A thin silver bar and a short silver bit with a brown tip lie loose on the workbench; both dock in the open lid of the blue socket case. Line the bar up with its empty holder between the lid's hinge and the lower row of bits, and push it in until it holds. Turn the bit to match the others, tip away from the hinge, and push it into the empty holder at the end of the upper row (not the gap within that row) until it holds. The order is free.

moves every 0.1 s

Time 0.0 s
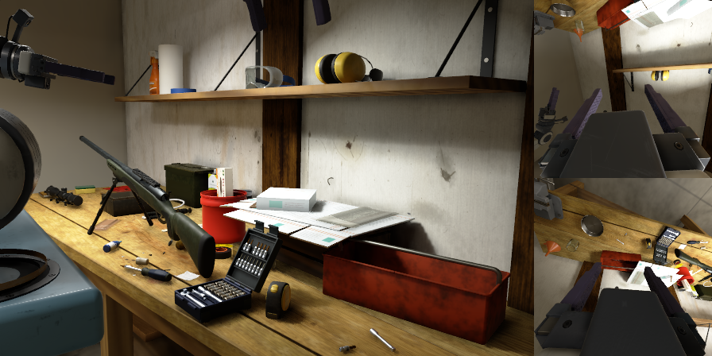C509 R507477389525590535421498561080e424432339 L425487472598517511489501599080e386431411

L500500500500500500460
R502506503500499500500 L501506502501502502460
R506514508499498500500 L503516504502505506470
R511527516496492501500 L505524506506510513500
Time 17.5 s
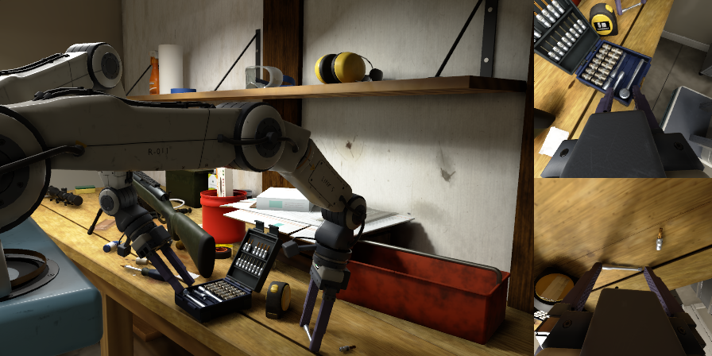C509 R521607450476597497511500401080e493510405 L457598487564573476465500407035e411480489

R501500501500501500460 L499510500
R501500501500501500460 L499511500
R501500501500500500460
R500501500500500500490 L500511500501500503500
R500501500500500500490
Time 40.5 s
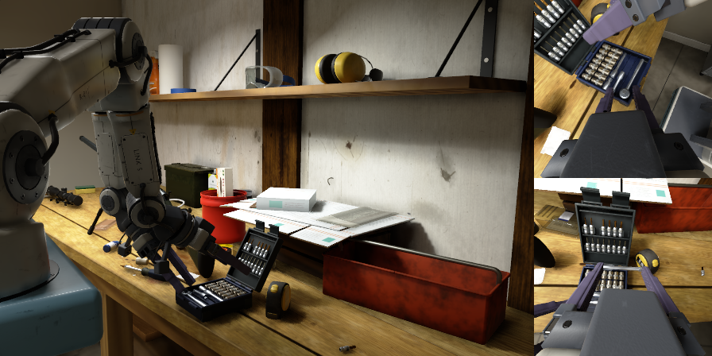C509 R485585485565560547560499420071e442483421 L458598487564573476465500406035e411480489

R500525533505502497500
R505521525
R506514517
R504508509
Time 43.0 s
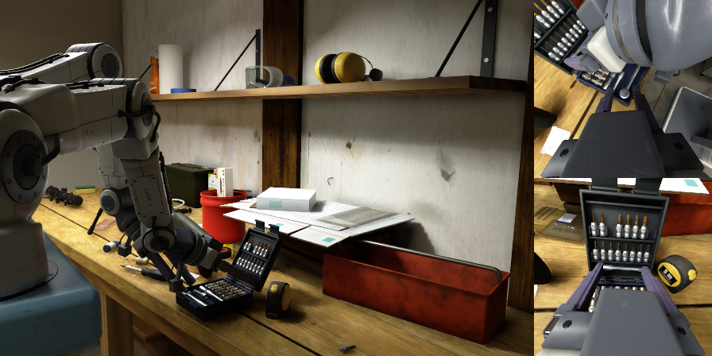C509 R490596499567556549559501419071e444501426 L458598488564573477465501406035e412480489

R502503500500500500504
R502501498
R500499496
R497497496
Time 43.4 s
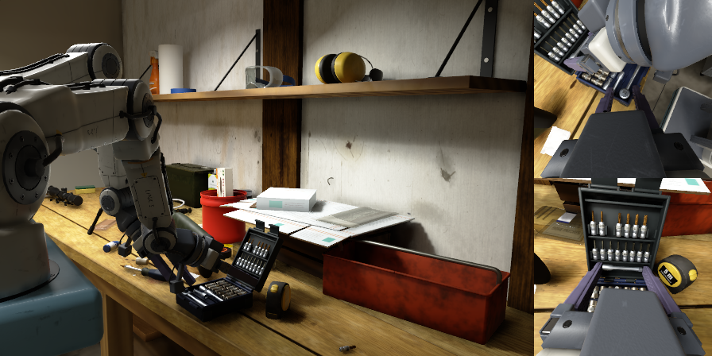C509 R490597499567556550559501420075e444501426 L458598487564573476465500406035e411480489

R493494494
R489491491
R485488487
R486483481
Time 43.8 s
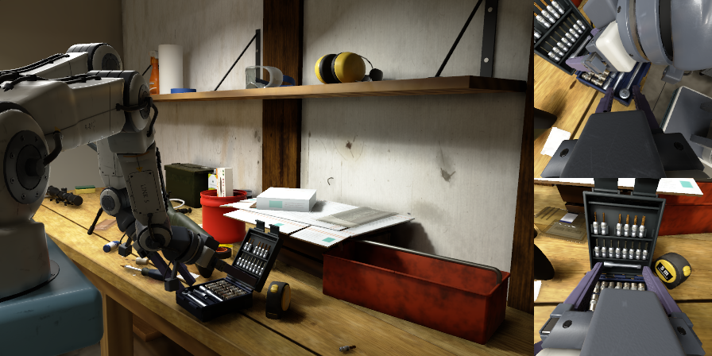C509 R487594496567556550559501419075e442497425 L458598487564573476464500407035e411480489

R490479475498500501500
R500475464493495503500
R510474455486490507500
R521477449481484510500
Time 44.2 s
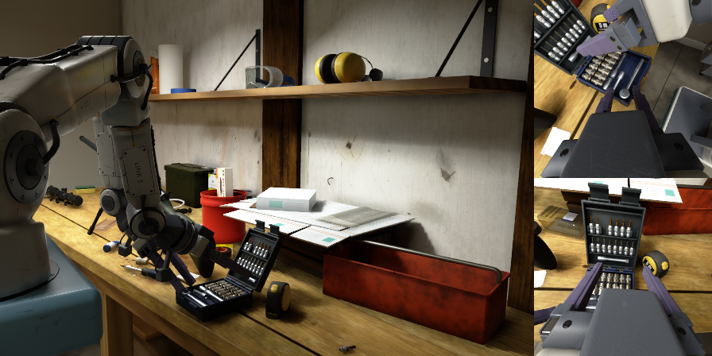C509 R486587486563560549563498422075e443484421 L458598487564573476464500407035e411480489

R527481448478480513500
R532486450478477514500
R535490452479475514500
R536493455480473513500
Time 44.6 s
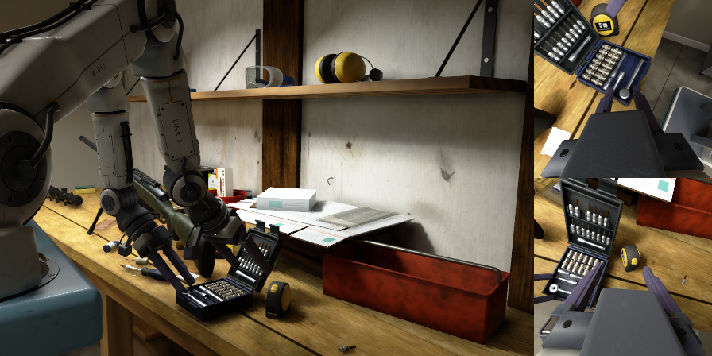C509 R495581471542579545580491441075e458467409 L458598487564573476464500407035e411480489

R538496456480472512500
R539499458481471511500
R540501461482471509500
R539504463482470507500
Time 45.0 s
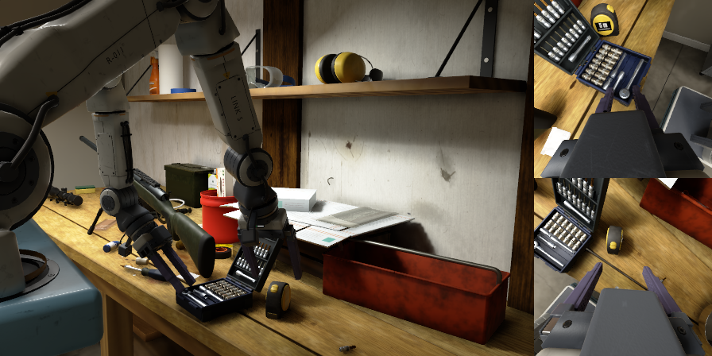C509 R508580458518591537595493471075e473462399 L458598487564573476464500407035e411480489

R539506465482470506500
R540509467481470504500
R542513469480470503500
R544519471480471502500
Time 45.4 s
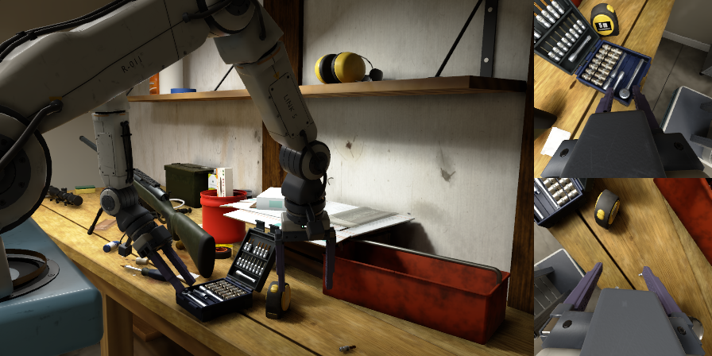C509 R520583447503598521600496506075e484468396 L458598487564573476465500407035e411480489

R545525475480472501500
R541530482484479500500
R535532489489486499500
R524529496
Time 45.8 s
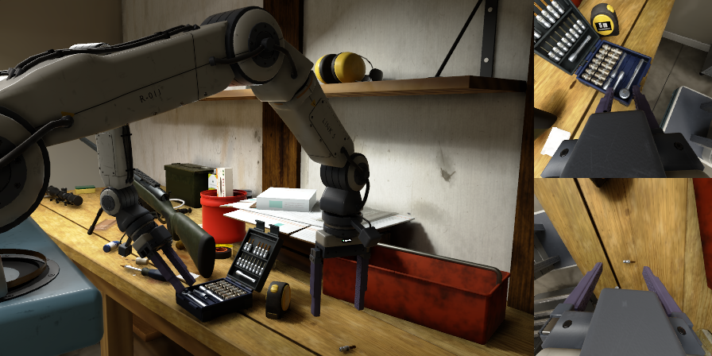C509 R534591440499600502595500532075e492484398 L458598487564573476465500407035e411480489

R516523500
R509515502
hold
hold
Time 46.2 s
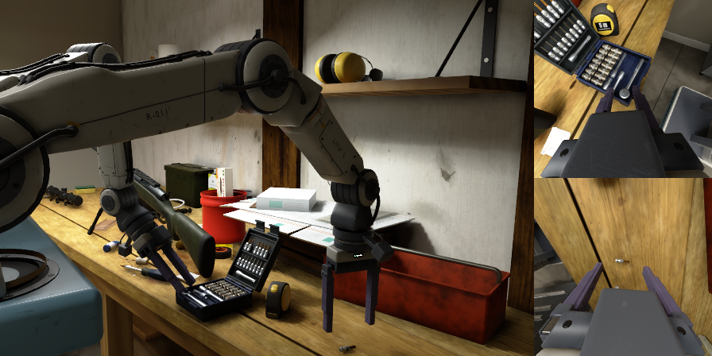C509 R538597440500600500594500534075e495491399 L458598487564573476465500407035e411480489

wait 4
R500500501
hold
R500500501
hold
R500500501
hold
hold
R500507500499499500469
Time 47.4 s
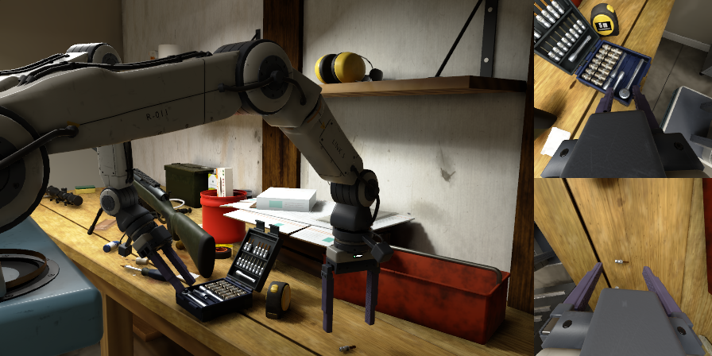C509 R538597441500600501594500534075e495491399 L458598487564573476465500406035e411480489

R499514500
R499520499499498500500
R499522499
R500520500
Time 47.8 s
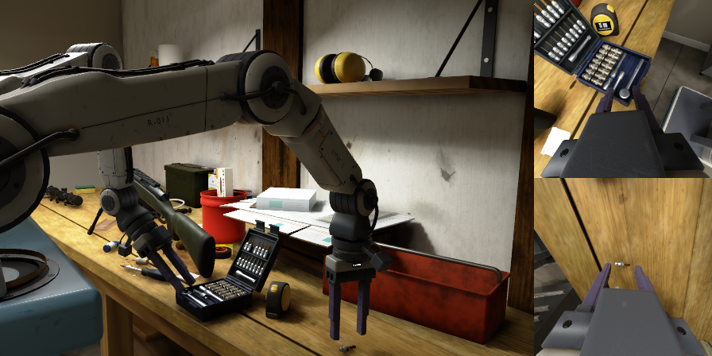C509 R538602440500600500593500536044e495495400 L458598487564573476465500406035e411480489

R500517500
R500512500
R500508500
hold
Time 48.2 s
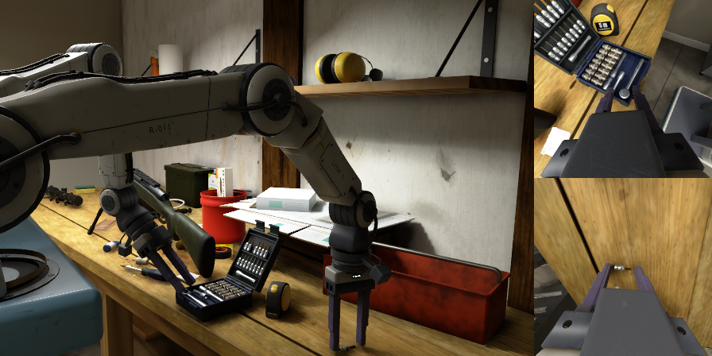C509 R538606440500600500593500536044e496498400 L458598487564573476465500406035e411480489

hold
hold
R500501501
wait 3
R501500500500500500460
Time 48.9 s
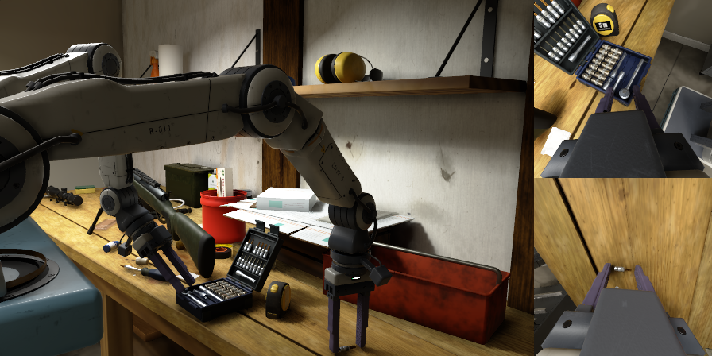C509 R538607440500600500593500536044e496499401 L458598487564573476465500406035e411480489

R501500500500500500460
R501500500500500500460
R500500501500500500490
R500500501500500500490
R500500501500500500490
hold
hold
R500501500
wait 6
R500501500
hold
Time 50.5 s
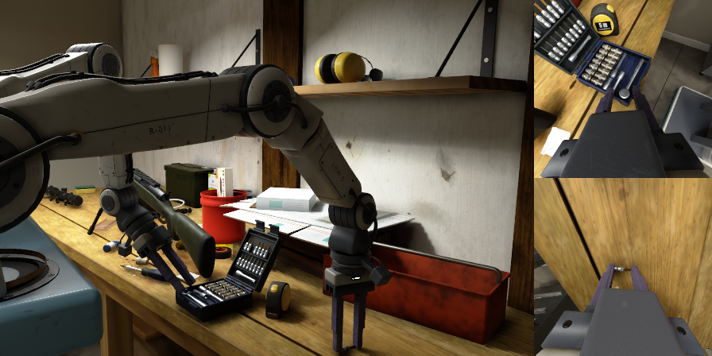C509 R538607440500600500593500536030e496498401 L458598487564573476465500406035e411480489

hold
R497487500
R493473501502500500500
R484454507509499498500
R475444514517499495500
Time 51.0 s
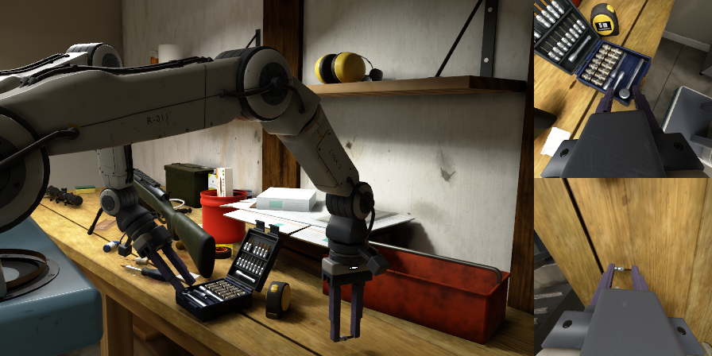C509 R536602440500600501593499536030e494491399 L458598487564573476465500406035e411480489

R465441524523497490500
R458444532526496485500
R455453539523495479500
R455461541520495474500
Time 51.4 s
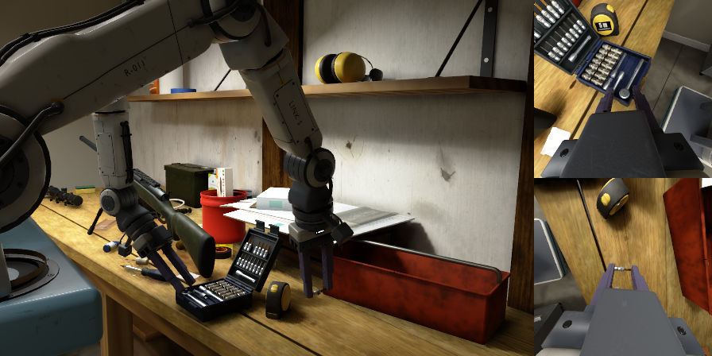C509 R523582450514595529590475536030e482467395 L458598487564573476465500406035e411480489

R461472538514495474500
R468480533509495476500
R475486529505496479500
R476489531503496478500
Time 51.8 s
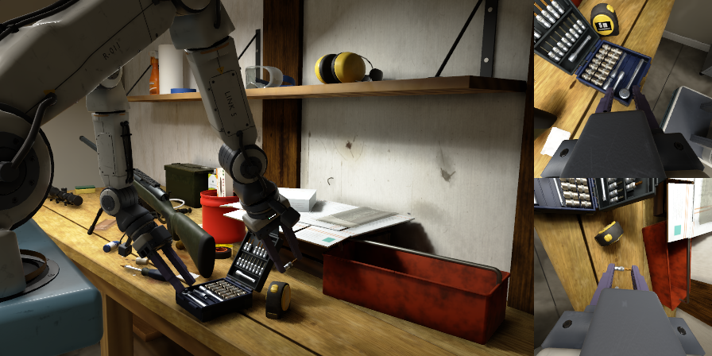C509 R512574461536583543577448536030e468460399 L458598487564573476465500406035e411480489

R472491540503496474500
R468494548503496469500
R468499556505497468500
R473505556506499472500
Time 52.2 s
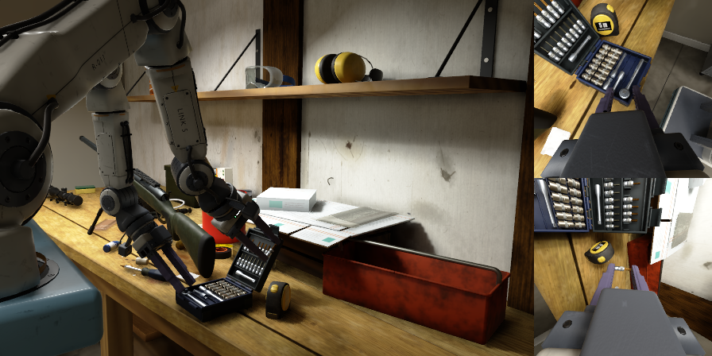C509 R502572476557566548556426537030e455466410 L458598487564573476465500406035e411480489

R482511551506500481500
R491514542
R499515531
R503512522
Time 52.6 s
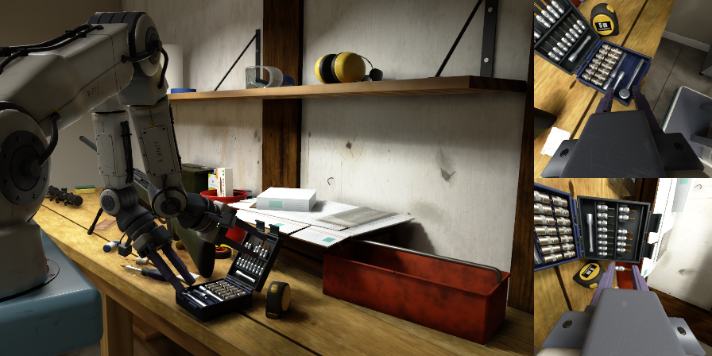C509 R498576490568554551543416532030e449480419 L458598487564573476465500406035e411480489

R503508512501499500500
hold
hold
hold
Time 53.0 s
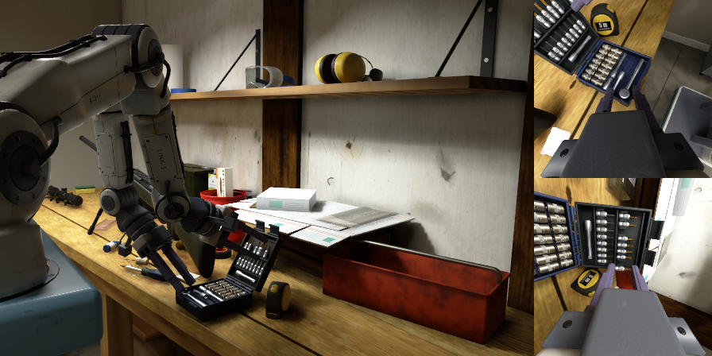C509 R498577493567553552542415532030e449483420 L458598487564573476465500406035e411480489

R505503504
R509505507500499500500
R511507509
R510507508
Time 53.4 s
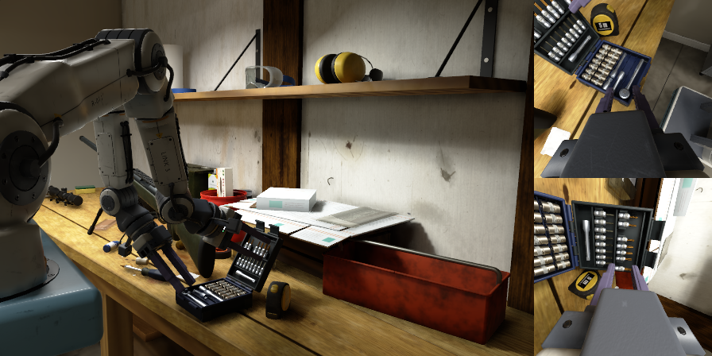C509 R500579494567553552542415532030e450484421 L458598487564573476465500406035e411480489

R508506507
R506505505
R504504504
R503503503
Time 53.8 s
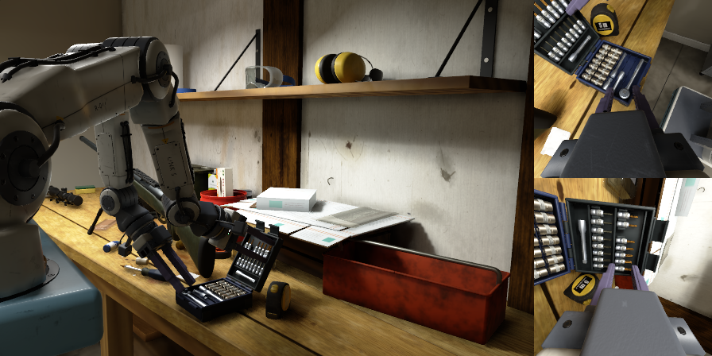C509 R502580496567553552542415532030e452487421 L458598487564573476465500406035e411480489

hold
hold
hold
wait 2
R500500500500500500510
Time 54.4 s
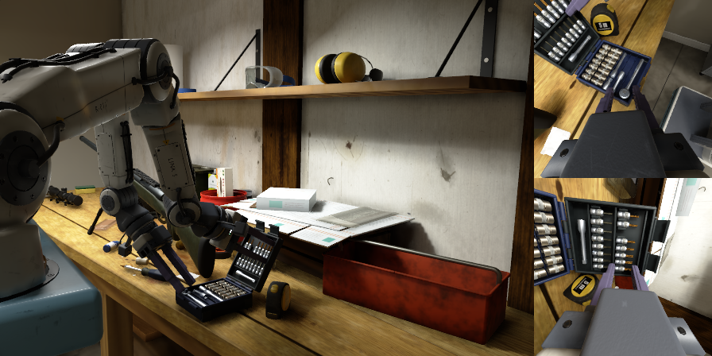C509 R503581496567553552542415532030e452487421 L458598487564573476465500406035e411480489

R500500500500500500505
R499500500
R498499499
R497500498
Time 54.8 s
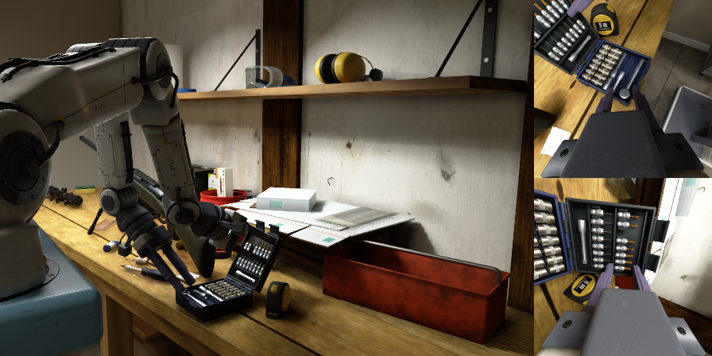C509 R502580496567553552542415532035e452487421 L458598487564573476465500406035e411480489

R495500496
hold
hold
hold
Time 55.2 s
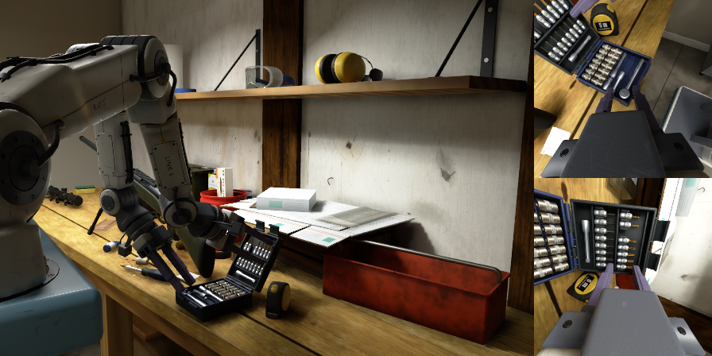C509 R501580495567553552542415532035e451486421 L458598487564573476465500406035e411480489

hold
R500500501500500500465
hold
hold
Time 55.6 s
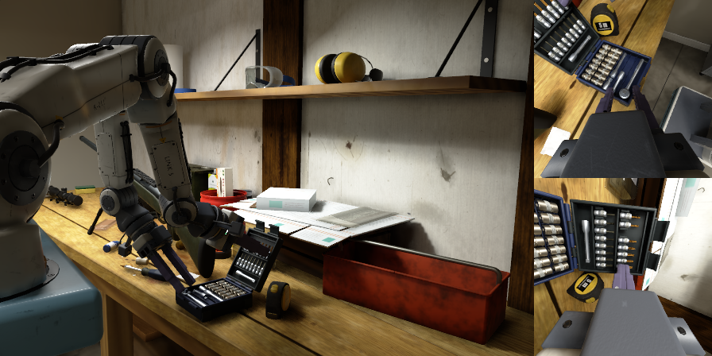C509 R501580495567553552542415532000e451486421 L458598487564573476465500406035e411480489

hold
R501501500
hold
R502502501
R503503502
R504503503
R504504504
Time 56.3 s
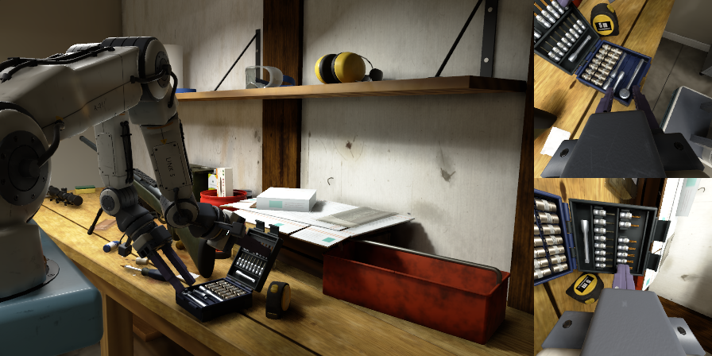C509 R502581496567553552542415532000e451487421 L458598487564573476465500406035e411480489

R504504504
R504504503
R505505504
hold
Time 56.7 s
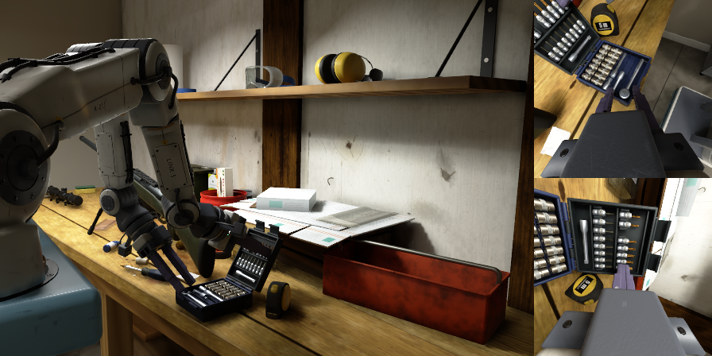C509 R502581496567553552542415532000e452488421 L458598487564573476465500406035e411480489

R505505504
hold
hold
hold
